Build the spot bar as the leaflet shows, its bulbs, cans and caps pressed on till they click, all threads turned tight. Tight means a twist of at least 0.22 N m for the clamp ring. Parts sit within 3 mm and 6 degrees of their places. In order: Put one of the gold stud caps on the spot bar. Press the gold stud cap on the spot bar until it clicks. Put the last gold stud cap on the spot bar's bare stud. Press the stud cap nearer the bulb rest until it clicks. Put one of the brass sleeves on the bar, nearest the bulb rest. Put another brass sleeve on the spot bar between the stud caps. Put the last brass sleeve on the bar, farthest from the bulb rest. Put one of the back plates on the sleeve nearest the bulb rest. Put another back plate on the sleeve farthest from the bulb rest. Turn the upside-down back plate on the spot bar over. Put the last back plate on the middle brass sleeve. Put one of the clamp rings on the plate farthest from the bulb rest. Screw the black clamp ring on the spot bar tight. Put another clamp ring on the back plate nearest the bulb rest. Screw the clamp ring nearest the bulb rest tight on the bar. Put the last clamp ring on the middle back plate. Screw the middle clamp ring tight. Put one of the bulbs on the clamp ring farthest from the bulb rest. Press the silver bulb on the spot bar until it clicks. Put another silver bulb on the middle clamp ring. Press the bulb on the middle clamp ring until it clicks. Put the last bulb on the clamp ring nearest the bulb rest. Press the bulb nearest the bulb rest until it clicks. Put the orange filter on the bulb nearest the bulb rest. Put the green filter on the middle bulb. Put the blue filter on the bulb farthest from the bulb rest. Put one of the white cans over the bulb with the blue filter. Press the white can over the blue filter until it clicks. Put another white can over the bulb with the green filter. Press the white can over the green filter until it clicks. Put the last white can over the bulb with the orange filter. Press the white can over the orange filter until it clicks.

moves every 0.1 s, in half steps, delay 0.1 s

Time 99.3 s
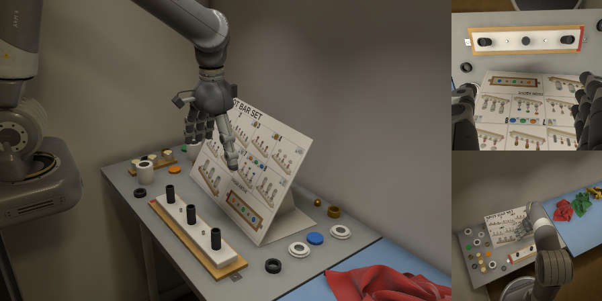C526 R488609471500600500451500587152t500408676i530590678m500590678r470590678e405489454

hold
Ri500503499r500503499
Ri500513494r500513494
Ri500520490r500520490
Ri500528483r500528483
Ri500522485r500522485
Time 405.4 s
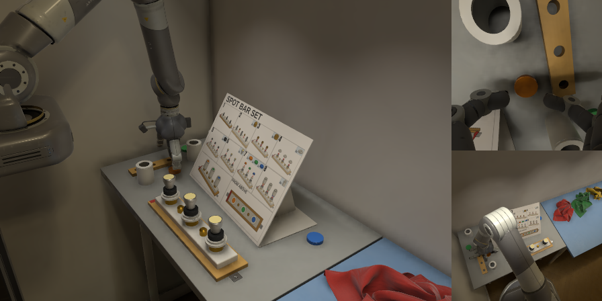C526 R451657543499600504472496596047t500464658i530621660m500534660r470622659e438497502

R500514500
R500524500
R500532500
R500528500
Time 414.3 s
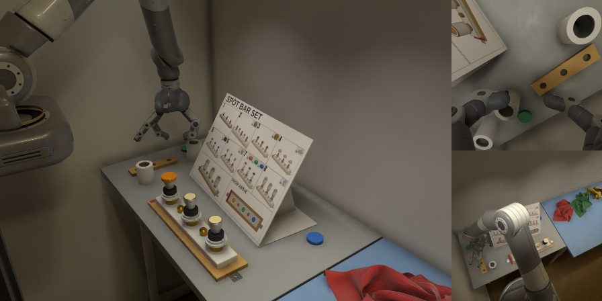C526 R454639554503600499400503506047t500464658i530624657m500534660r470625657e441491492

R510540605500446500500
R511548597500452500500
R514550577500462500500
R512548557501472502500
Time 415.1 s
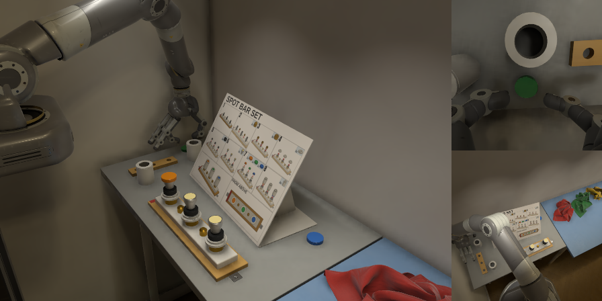C526 R458656584502600498411500454047t500464658i530624657m500534660r470625657e447522511

hold
hold
R499506498
R502514499
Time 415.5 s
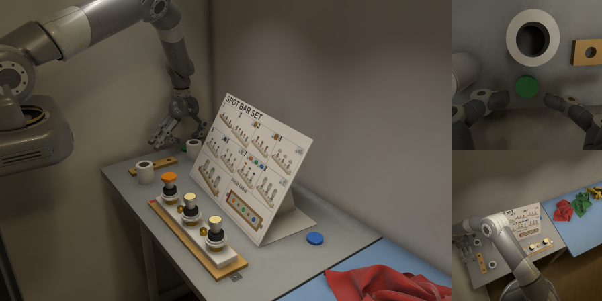C526 R458657585502600498411501454047t500464658i530624657m500534660r470625657e447523512

R500524500
R498532501
R498528501
R500518500
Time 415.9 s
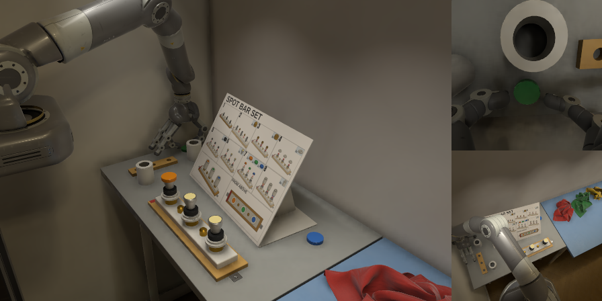C526 R458663585502600498411500454047t500464658i530624657m500534660r470625657e447527513

hold
hold
hold
Rt500507500m500492500
Rt500500501m500498500
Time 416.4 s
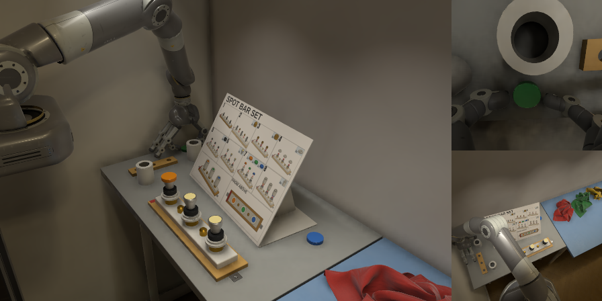C526 R458664585502600498411501454047t500464658i530624657m500534660r470625657e447528514

Rt500501499i500497503m500496498r500496503
Rt500506500i500501500m500495500r500499500
Rt500506500r500501499
hold
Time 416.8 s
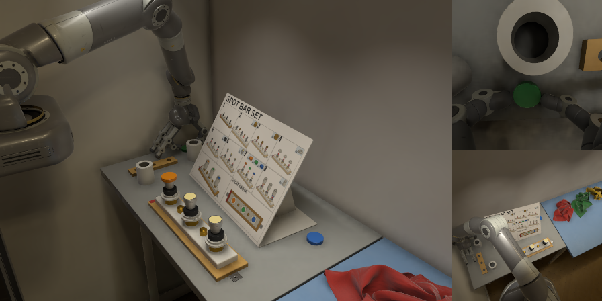C526 R458664585502600498411501454039t500467658i530623658m500529659r470622659e447528514

Rt500499500m500499500
Rt500501498i500498502m500496498r500498502
Rt500503498i500494505m500493497r500493506
Rt500504498i500493506m500492497r500493506
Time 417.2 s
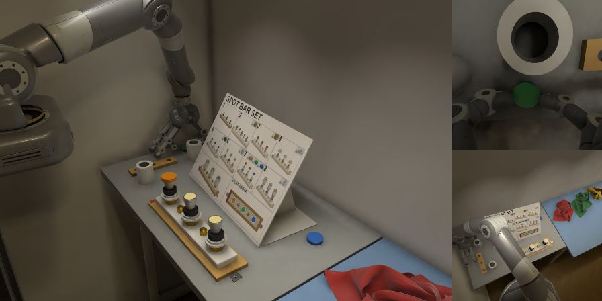C526 R458664585502600498411501454035t500469658i530624657m500527660r470624657e447528514

Ri500493506r500492506
Rt500506498i500492506m500492497r500492506
Ri500492506r500492506
Ri500492506r500492505
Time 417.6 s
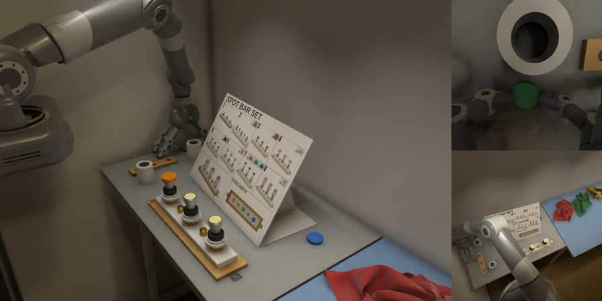C526 R458664585502600498411501454035t500469658i530615665m500527660r470614665e447528514

Ri500492505r500492505
R500496500r500492505
R501486498i500496502r500492505
R495472491502504499500i500494503r500492505
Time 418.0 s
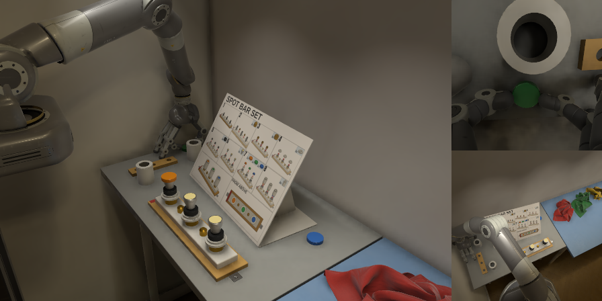C526 R458663584501600498411500454034t500469658i530606671m500527660r470607670e447528513

R486456479503510503500i500494503r500492505
R481440464503516503500i500493503r500493504
R480430452504524499500i500494503r500495502
R482434437501534498500i500494503r500498501
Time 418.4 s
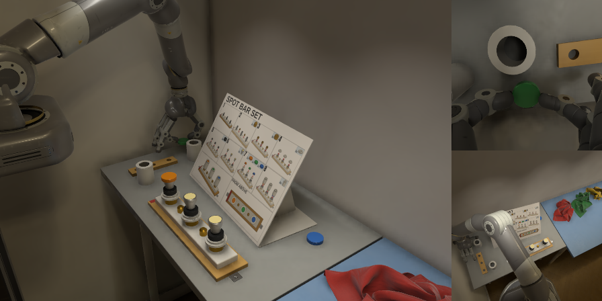C526 R455652579500600500407501463034t500469658i530599674m500527660r470598675e448518508

R489444420500544500500r500498500
R500456406498550501500
R509466395498556501500
R512474392498560501500
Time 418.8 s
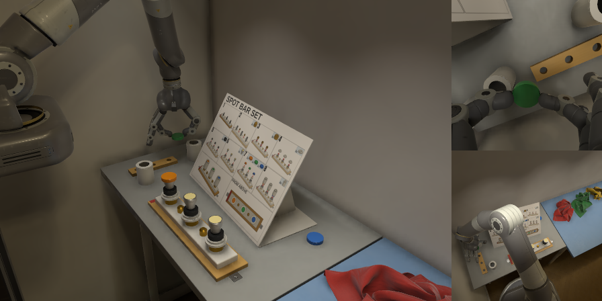C526 R453641560502600501400502497034t500469658i530595676m500527660r470595676e443498497

R516478391498560501500
R520480390499560502500
R522482389499558502500
R524484389499558502500
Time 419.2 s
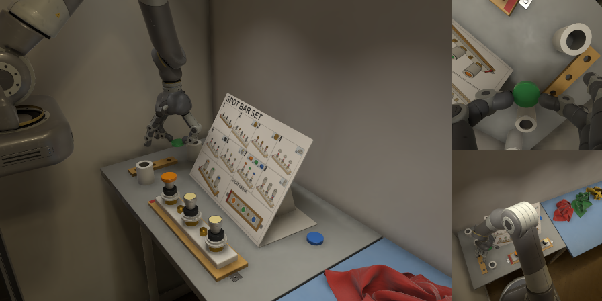C526 R457636536502600500410502543034t500469658i530595676m500527660r470595676e440485485

R525486391499558502500
R525486391499558502500
R526486390496558501500
R526486390496558501500
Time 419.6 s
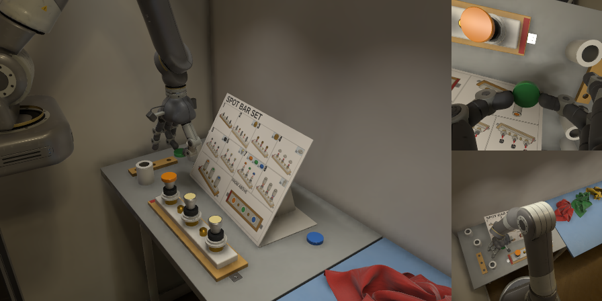C526 R462632511500600499438501578034t500469658i530595676m500527660r470595676e437478472

R525488391499558502500
R524492389501560502500
R524494389498560501500
R521498394498556501500
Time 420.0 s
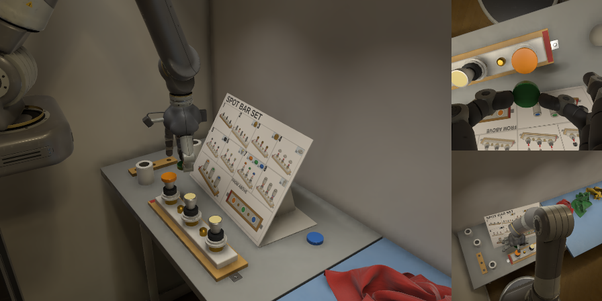C526 R467630486498600499480500598034t500469658i530595676m500527660r470595676e434473460

R520502405498550501500
R515506416499542502500
R512508432498534501500
R509508452500526500500
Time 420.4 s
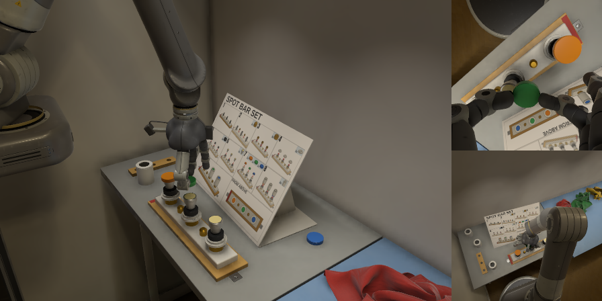C526 R471631466497600500517501599034t500469658i530595676m500527660r470595676e434472450

R506506469500518500500
R505504482498510501500
hold
R500500500
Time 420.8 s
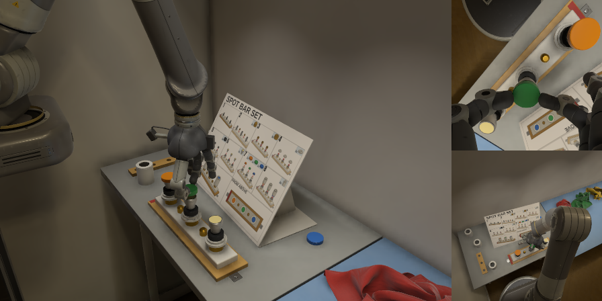C526 R472632460497600500528501596034t500469658i530595676m500527660r470595676e435473447

hold
hold
R500502500
R501504502
R501508502
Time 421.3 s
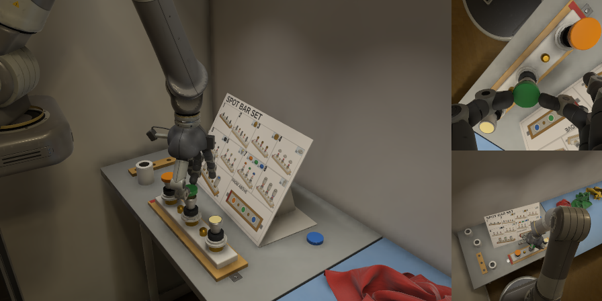C526 R472632460497600499528501596034t500469658i530595676m500527660r470595676e436473447

R502510501
R500512500
R500510500
R500506500
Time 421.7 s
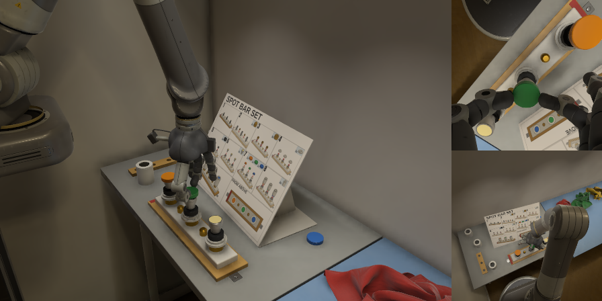C526 R472634460497600499528502596034t500469658i530595676m500527660r470595676e438474448

R500504500
R500504500
R500504500502500499500
R500504500
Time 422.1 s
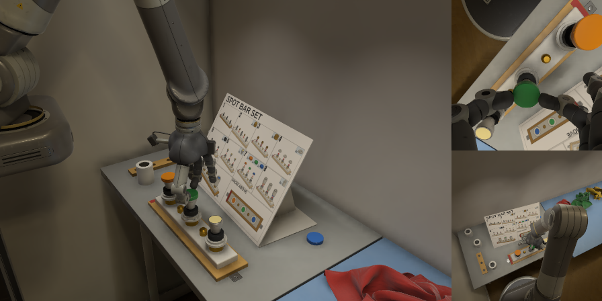C526 R472636460497600499528501596034t500469658i530595676m500527660r470595676e439475448

R498506501
R500508500
R500506500
hold
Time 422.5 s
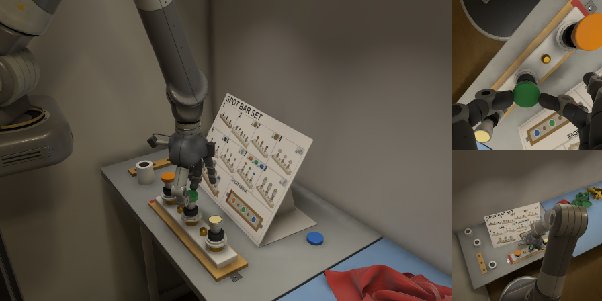C526 R472637460497600500528501596034t500469658i530595676m500527660r470595676e440476447

hold
Rt500503499m500494498
Rt500501500m500499500
Rt500499500m500501500
Rt500497500m500503500
Rt500496500m500504500
Rt500494500i500507497m500507500r500507497
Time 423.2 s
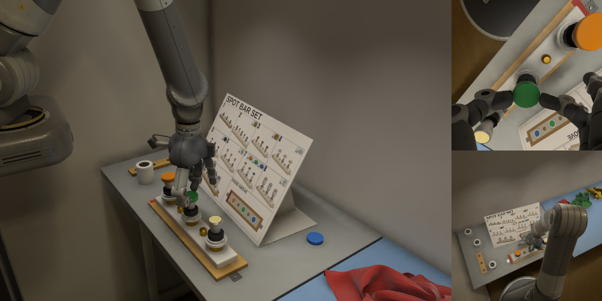C526 R472637460497600500528501596037t500468658i530595676m500529660r470595676e440476448

Ri500517491r500516492
Rt500497500i500517490r500517491
Ri500515490r500516490
Ri500512491r500514489
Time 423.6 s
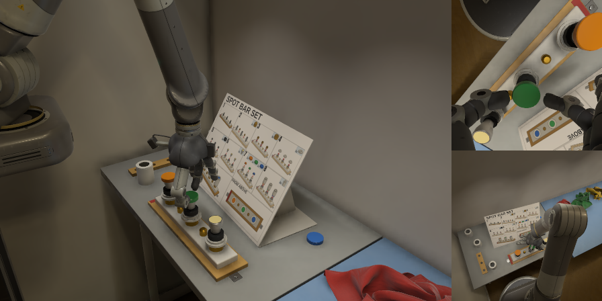C526 R472637460497600500528501596048t500463658i530610668m500534660r470611668e440476448

Ri500512491r500511491
Rr500508494
Ri500505496
R500496500i500502498
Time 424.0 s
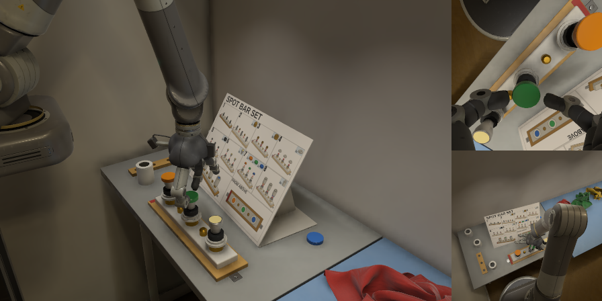C526 R472637460497600500528501596048t500463658i530623659m500535660r470624657e440476448

R502486499500502500500
R503476497500508500500r500502498
R511474488500524500500i500503497
R521480477499544498500m500499500
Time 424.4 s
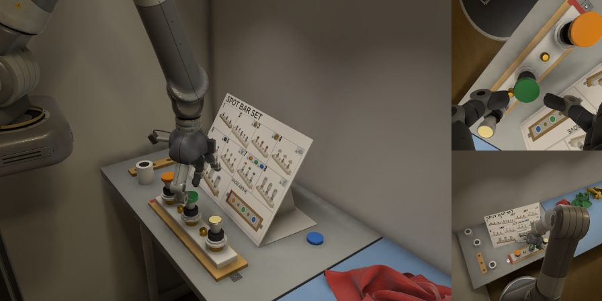C526 R473634459497600500533501594048t500463658i530621660m500535660r470623659e438474447

R534486465501568498500
R544490456501586498500
R548494449499598498500
R551498448499602498500
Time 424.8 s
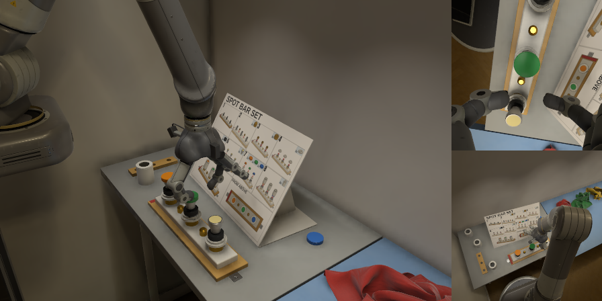C526 R481631451500600502579499562047t500463658i530622660m500534660r470623659e436473446

R558502450498602499500
R563504451498602501500
R571508450496604501500
R576510453497602503500
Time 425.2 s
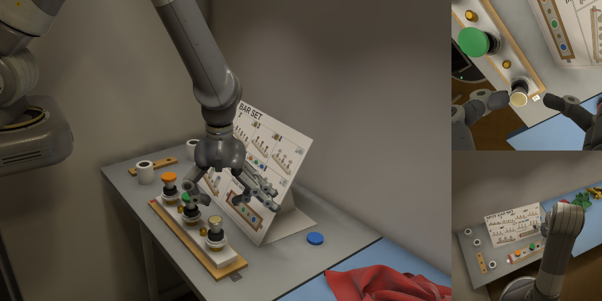C526 R494631439500600500599500486047t500463658i530622659m500534660r470623659e441477448

R581514458497602505500
R585518457498602507500
R590522459500604506500
R588524466502602506500
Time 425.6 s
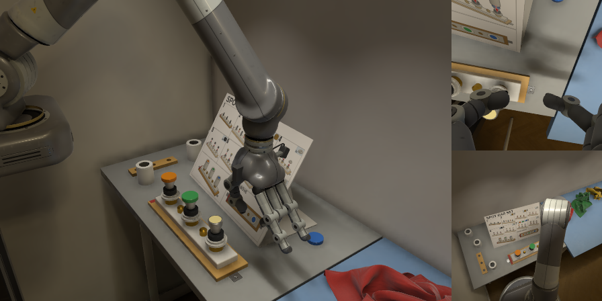C526 R513635429494600501558504418047t500463658i530622659m500534660r470623659e454490454

R585526475502598506500
R583530493499594504500
R582534516497590503500
R578538540495586504500
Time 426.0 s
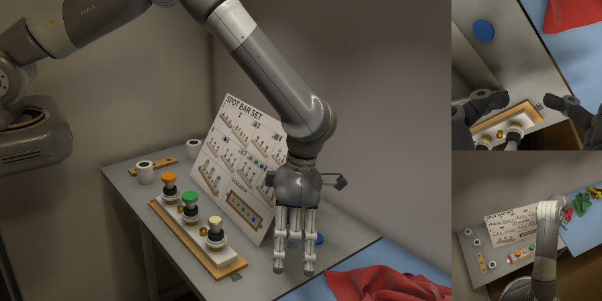C526 R532641426492599507485505401047t500463658i530622659m500534660r470623659e467509456

R570542555493578506500
R560544562495566504500
R548540559496552501500
R536532554498540499500
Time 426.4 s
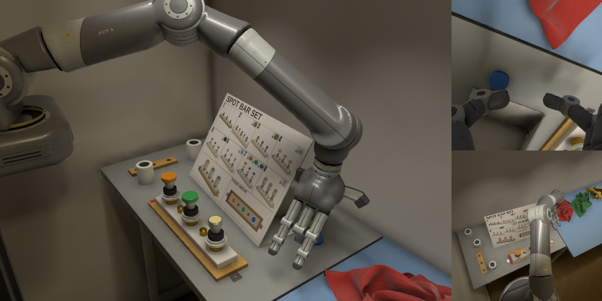C526 R547650438491599508434500425047t500463658i530622659m500534660r470623659e473529464

R524526547496528495500
R517522543496520493500
R509514531496514495500
R503508518499508496500
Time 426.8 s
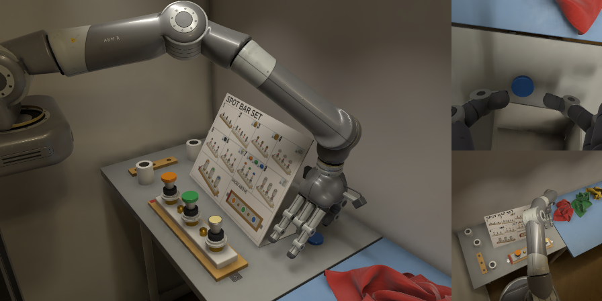C526 R552656448494600506420499440047t500463658i530622659m500534660r470623659e474538470

R502504508
R501500502
hold
hold
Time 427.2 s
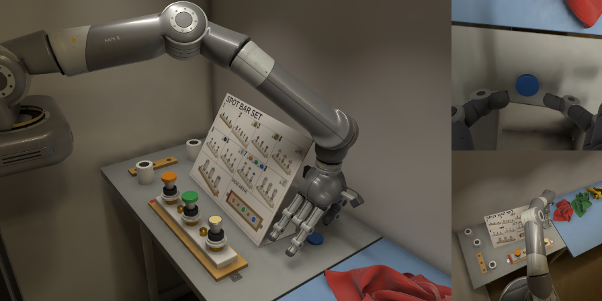C526 R552657449496600506419500442047t500463658i530622659m500534660r470623659e474538472

R498506501
R498516501
R500526500
R500530500
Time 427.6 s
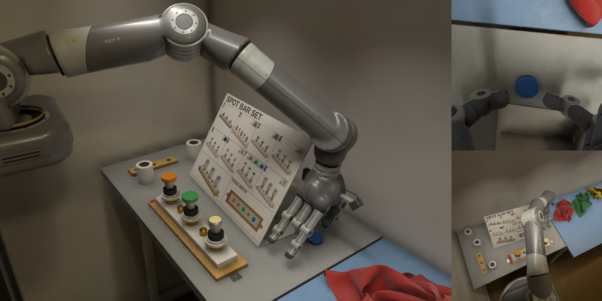C526 R552659449496600506419500442047t500463658i530622659m500534660r470623659e474539472

R500526500
R500518500
R499508498
R499502498
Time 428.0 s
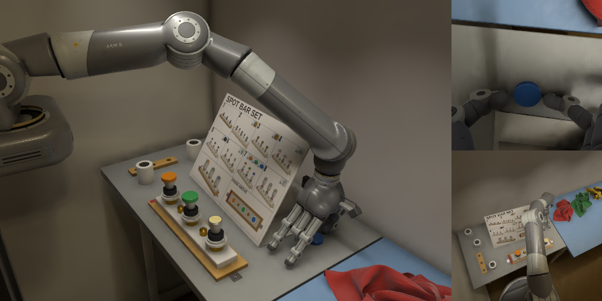C526 R552664449496600506419500442047t500463658i530622659m500534660r470623659e474543471

hold
Rt500504500i500503497m500496500r500502498
Rt500511500m500490500
Rt500501500i500502498m500497499r500501499
Rt500504500i500503497m500498500r500502498
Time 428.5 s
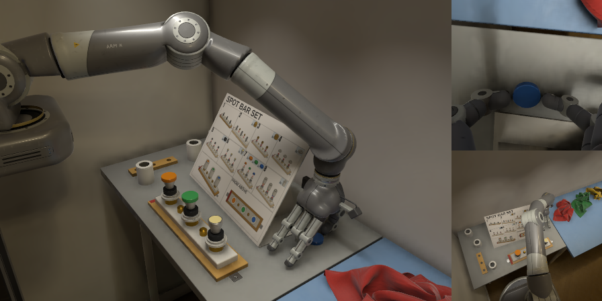C526 R552664449496600506419500442041t500466658i530622660m500530660r470622659e475544471

Rt500500499m500499500
Rt500503499i500502498m500495499r500502498
Rt500503500i500504496m500497500r500503497
Rt500501500i500504496m500499500
Rt500502499i500503497m500496499r500502498
Rt500504498i500499501m500493497r500498501
Ri500495504m500492497r500494505
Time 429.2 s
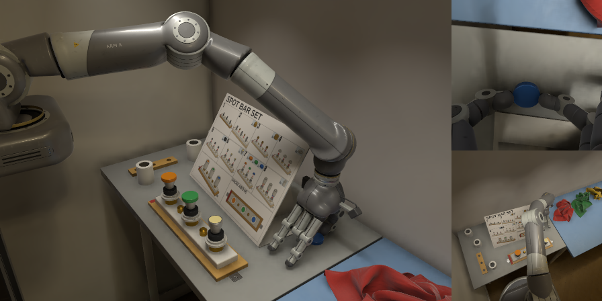C526 R552664449496600506419500442035t500469658i530620661m500527660r470621661e475543471

Rt500506498i500493505m500491497r500493505
Ri500493505r500495504
Ri500492505r500495503
Ri500492505r500494504
